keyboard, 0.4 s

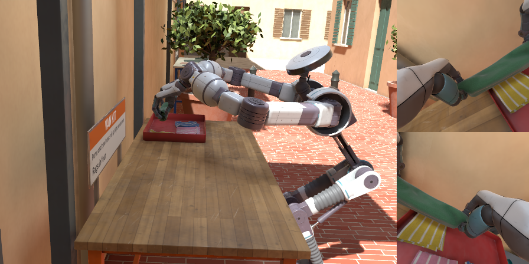R -160 450 2236, -11 99 0, -99 -11 6, 0, tips 22 50 152, 29 71 154, 6 69 153. L -164 449 1998, -11 99 -1, 99 11 -1, 0, tips 22 -51 151, 30 -71 154, 6 -67 153. Base. Camera 1459, 1 26 97, 100 -4 0

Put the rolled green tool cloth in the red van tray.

B 1 -16 -0.1
